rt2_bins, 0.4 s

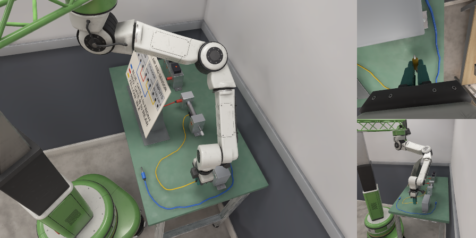R 311 -475 71, 1 -1 -100, -59 -81 0, 12. Base. Camera -103 -563 1051, 51 28 -81, 57 -82 8

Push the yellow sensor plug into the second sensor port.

0 160 139 126 129 127 128 254 128 128 128
